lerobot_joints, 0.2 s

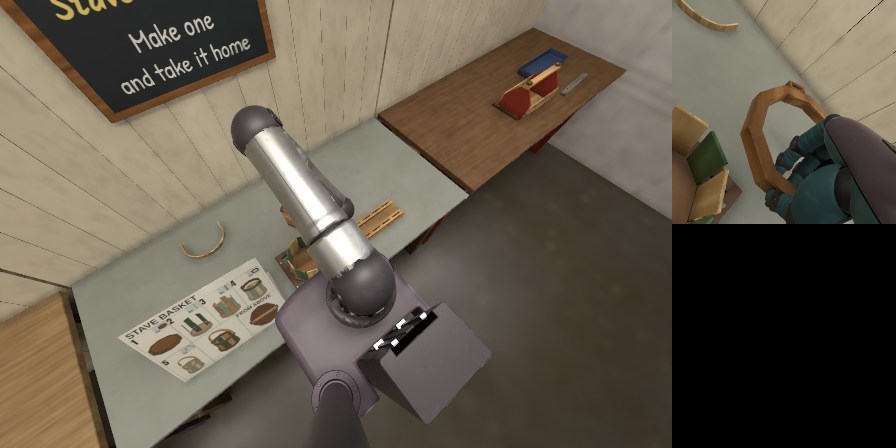R joints 1 74 -28 120 -39 -63 17, 414 -107 169, 4 -4 -100, 96 28 3, 8, tips 16 34 124, 21 58 126, 1 56 125, -13 55 122, -27 55 108. Torso joints 967. Base. Camera -6 114 1033, 37 -29 -88, -61 -79 0
{"j1.pos": 0.7, "j2.pos": 74.1, "j3.pos": -28.2, "j4.pos": 120.4, "j5.pos": -38.8, "j6.pos": -63.5, "j7.pos": 17.4, "grip.pos": 9, "thumb_x.pos": 16.2, "thumb_y.pos": 33.6, "thumb_z.pos": 123.5, "index_x.pos": 21.4, "index_y.pos": 57.9, "index_z.pos": 125.6, "middle_x.pos": 0.7, "middle_y.pos": 55.8, "middle_z.pos": 124.7, "ring_x.pos": -12.6, "ring_y.pos": 54.6, "ring_z.pos": 121.6, "little_x.pos": -27.3, "little_y.pos": 54.6, "little_z.pos": 108.4, "t1.pos": 966.7, "forward.pos": 0.0, "left.pos": 0.0, "turn_left.pos": 0.0}

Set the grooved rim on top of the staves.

{"j1.pos": 1.4, "j2.pos": 75.7, "j3.pos": -31.1, "j4.pos": 122.6, "j5.pos": -46.8, "j6.pos": -71.1, "j7.pos": 10.8, "grip.pos": 0, "thumb_x.pos": 16.2, "thumb_y.pos": 76.7, "thumb_z.pos": 99.4, "index_x.pos": 19.6, "index_y.pos": 31.1, "index_z.pos": 112.3, "middle_x.pos": 5.4, "middle_y.pos": 40.0, "middle_z.pos": 115.8, "ring_x.pos": -11.5, "ring_y.pos": 49.7, "ring_z.pos": 118.8, "little_x.pos": -27.3, "little_y.pos": 54.5, "little_z.pos": 108.4, "t1.pos": 966.1, "forward.pos": -0.1, "left.pos": -0.1, "turn_left.pos": 0.0}
